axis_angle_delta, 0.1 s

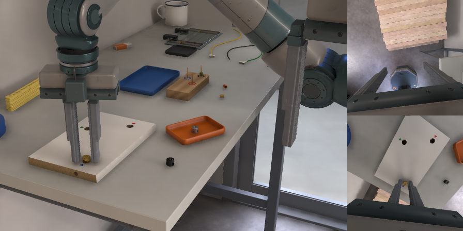R 491 -573 31, 0 0 -100, -39 92 0, 24. L 626 -117 224, 0 0 -100, 0 -100 0, 128. Camera 1144 -94 484, -82 -38 -42, -42 91 1

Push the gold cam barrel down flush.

right position: 0.1 0.0 1.1; rotation: -0.52 -0.84 0.19 0.1
left rotation: -0.68 -0.73 0.04 0.1
